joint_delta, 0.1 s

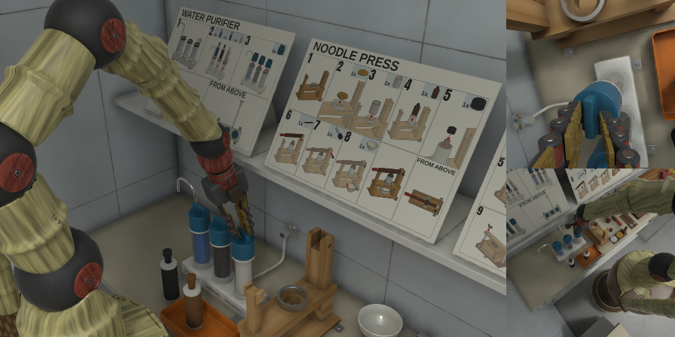R joints -23 -17 65 93 -13 24 128, 502 173 247, 29 2 -96, -96 7 -29, 20. Torso joints 343. Camera -119 -680 992, 54 69 -48, 79 -62 -1

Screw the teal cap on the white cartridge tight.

R501478495511516514368512 T501
